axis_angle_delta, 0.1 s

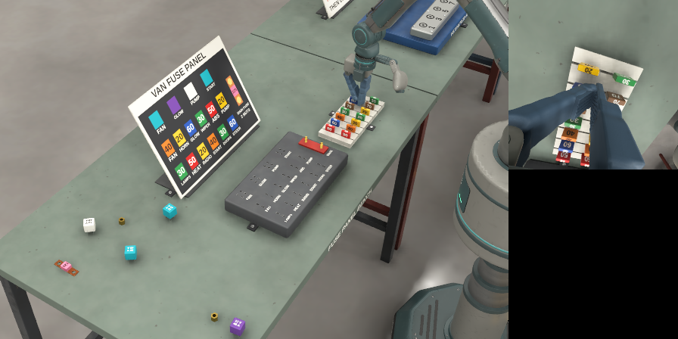R 503 -324 37, 0 0 -100, -95 30 -1, 0. Base. Camera 385 1492 1346, 18 -72 -67, -97 -25 0

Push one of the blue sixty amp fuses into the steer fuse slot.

position: 0.0 0.4 3.2; rotation: 0.06 0.98 0.17 0.1
